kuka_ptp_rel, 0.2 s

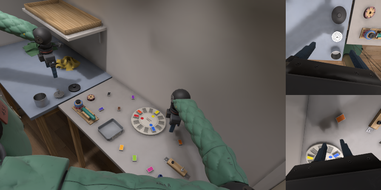R joints 73 38 -92 97 -106 78 -75, 779 -141 81, 0 0 -100, -70 -71 0, 43. L joints 73 101 -96 139 -106 73 -139, 398 502 184, 0 0 -100, 0 -100 0, 110. Torso joints 786. Camera 209 -487 853, 51 54 -67, 78 -61 10

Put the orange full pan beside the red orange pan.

R: PTP_REL {A1 -0.21, A2 2.71, A3 -0.44, A4 -1.32, A5 0.58, A6 -1.60, A7 -11.02}
L: PTP_REL {A1 -0.01, A2 0.01, A3 -0.01, A4 -0.06, A5 0.03, A6 -0.04, A7 -0.08}
